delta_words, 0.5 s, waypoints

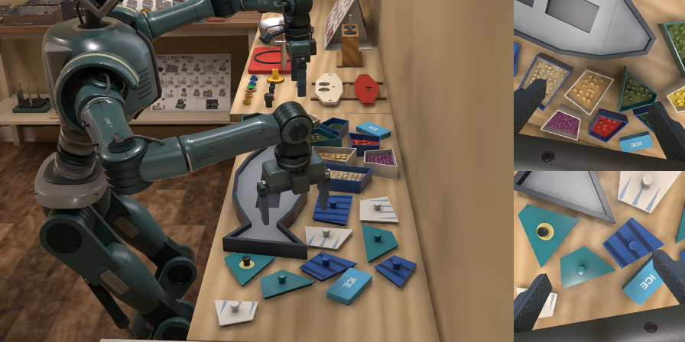R 44 692 1188, 1 98 19, 95 -6 29, 110. L 80 610 1690, 0 100 0, -9 0 100, 110. Base. Camera 847, -2 45 89, 100 4 0

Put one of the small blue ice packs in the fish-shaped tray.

R right 42 up 8 away 38 tipnear 10 cw 1 tipleft 1 L right 0 B500500500
